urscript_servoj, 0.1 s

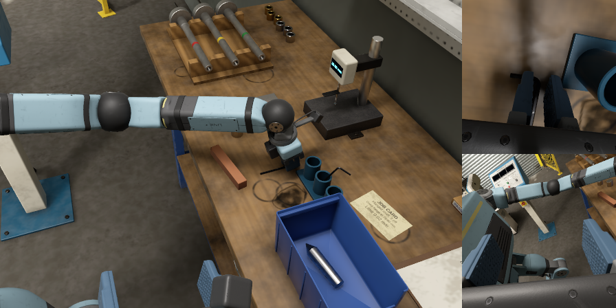R joints 39 40 1 126 -57 76 -3, 418 -251 415, -2 99 -13, 95 -2 -31, 94. L joints 63 17 -55 58 -134 83 31, 815 205 19, 27 0 -96, 0 -100 0, 16. Torso joints 315. Camera 418 -479 816, 23 67 -70, 94 -34 -1
servoj([0.6805, 0.6986, 0.0229, 2.1928, -0.9913, 1.3347, -0.0482]) # right
rq_move(0) # right
servoj([1.0940, 0.2997, -0.9548, 1.0113, -2.3390, 1.4408, 0.5324]) # left
rq_move(210) # left
set_torso([0.315])

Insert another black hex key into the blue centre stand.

servoj([0.6807, 0.6980, 0.0218, 2.1911, -0.9918, 1.3351, -0.0492]) # right
servoj([1.0894, 0.2971, -0.9573, 1.0029, -2.3417, 1.4292, 0.5305]) # left
